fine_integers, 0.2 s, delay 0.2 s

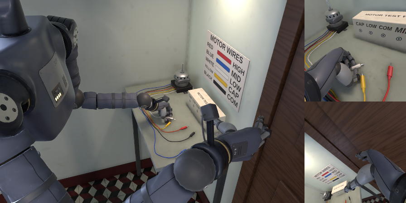R 592 -121 444, 9 96 -26, 100 -10 -1, 96, tips 15 -12 123, 21 106 124, 4 106 125, -13 107 122, -28 104 102. L 457 417 -3, 41 -15 -90, -33 -94 0, 2, tips 17 -33 107, 18 -57 109, 6 -44 74, -10 -40 66, -22 -39 60. Camera 413 -597 841, -4 81 -58, 100 3 -2
59234,-12112,44403,-14841,-13353,-11277,9600,1494,-1202,12307,2112,10563,12425,395,10632,12533,-1255,10667,12163,-2814,10435,10223,45725,41724,-295,29451,-5009,6719,226,1749,-3301,10680,1838,-5653,10864,636,-4402,7411,-974,-4044,6592,-2156,-3870,5978

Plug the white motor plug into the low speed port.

59252,-12103,44392,-14848,-13347,-11280,9600,1492,-1200,12307,2112,10562,12425,393,10631,12533,-1256,10666,12164,-2815,10434,10224,45893,41852,350,29449,-5007,6708,0,1844,-3797,10374,1939,-5056,10463,636,-4402,7111,-974,-4044,6292,-2041,-3994,5631
